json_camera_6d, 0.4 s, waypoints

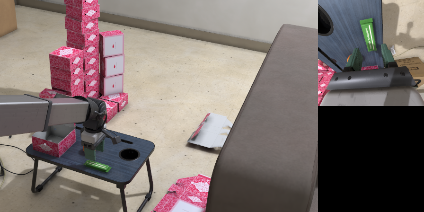R -236 168 1604, -5 86 50, -38 45 -81, 51. Camera 1273, 5 -87 -49
{"arm": {"position": [-0.236, 0.168, 1.604], "rotation": [0.925, 0.232, -0.302, -0.377, 0.445, -0.812], "gripper": 0.051}}

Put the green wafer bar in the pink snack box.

{"arm": {"position": [-0.229, 0.191, 1.616], "rotation": [0.925, 0.226, -0.305, -0.376, 0.439, -0.816], "gripper": 0.048}}
